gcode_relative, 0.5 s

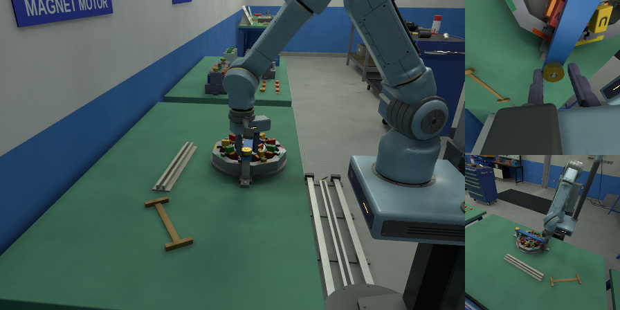R 514 54 102, 0 0 -100, -89 -46 0, 37. Base. Camera 450 920 498, 9 -90 -43, -99 -10 1

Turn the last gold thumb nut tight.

G91 G1 X-17.3 Y8.2 Z0.3 A0.1 B-0.1 C63.2 S36.9
